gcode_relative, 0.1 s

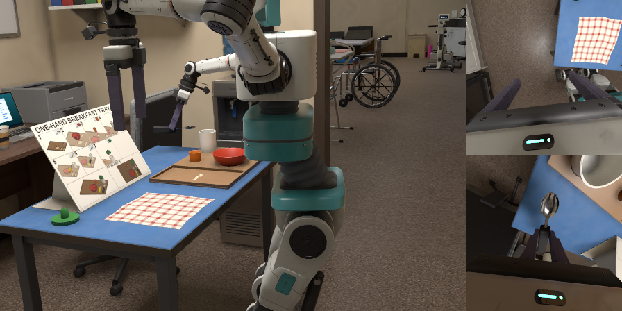R 554 -635 876, 40 7 -91, -18 98 0, 27. L 348 366 1109, 0 0 -100, 0 -100 0, 128. Base. Camera -89 1482 1331, 17 -95 -26, -98 -17 -4

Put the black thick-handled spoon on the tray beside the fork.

T1 G91 G1 X-14.7 Y3.8 Z11.9 A0.1 B-0.1 C6.3 S22.6
